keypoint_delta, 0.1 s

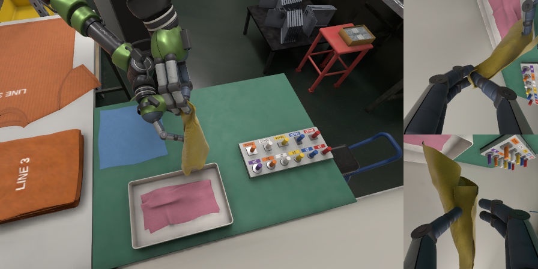R -43 510 274, 81 24 -54, 56 0 83, 27, tips 0 -23 146, 12 21 146, -12 22 147. L -38 333 236, 18 62 -76, 36 68 64, 0, tips 0 6 146, 12 -3 147, -12 -5 147. Base. Camera 707, 0 89 46, 100 0 0

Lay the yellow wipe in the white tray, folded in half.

R500500500505500508495500492t500505500i500496500m500495500 L500500500t500484491i500513493m500513494 B500500500
